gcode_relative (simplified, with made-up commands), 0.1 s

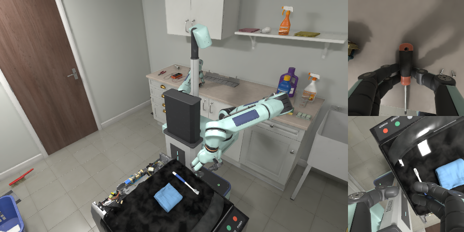R -388 -348 1091, 0 16 -99, -87 49 8, 31, tips 0 -28 159, 15 26 160, -15 25 160. L 759 561 921, 8 4 -100, 22 -98 -2, 23, tips 0 23 176, 15 -23 178, -15 -23 177. Camera -961 -733 1869, 59 60 -54, 69 -73 -6

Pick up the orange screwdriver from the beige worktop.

T1 G91 G1 X0.0 Y0.0 Z0.0 A0.0 B0.0 C0.0 S30.1
T2 G91 G1 X-0.8 Y0.5 Z4.0 A0.0 B0.0 C0.0 S7.8
